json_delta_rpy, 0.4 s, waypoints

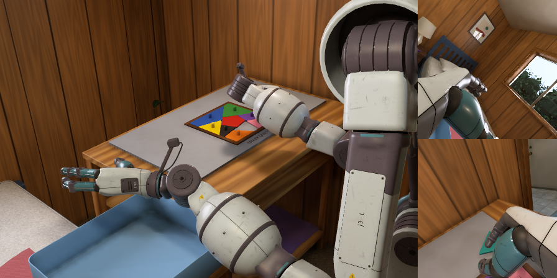R 591 -500 79, 44 -62 -65, -83 -55 -4, 14, tips 22 34 153, 23 82 155, 9 54 93. L 631 385 239, 95 -26 -18, -29 -94 -16, 119, tips 21 14 152, 30 -130 154, 6 -130 154. Base. Camera -173 1083 865, 48 -73 -48, -85 -53 -4

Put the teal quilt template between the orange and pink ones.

{"right": {"position": {"x": -50.0, "y": -54.7, "z": -10.7}, "rotation": {"roll": 0.7, "pitch": 0.0, "yaw": 22.4}, "grip": 0.11, "thumb": {"thumb_x": 0.0, "thumb_y": -0.1, "thumb_z": 0.0}, "index": {"index_x": 0.0, "index_y": -0.6, "index_z": -0.7}, "middle": {"middle_x": 0.0, "middle_y": 0.1, "middle_z": 0.2}}, "left": {"position": {"x": 0.6, "y": 0.3, "z": -0.5}, "rotation": {"roll": 0.0, "pitch": 0.1, "yaw": 0.1}}}
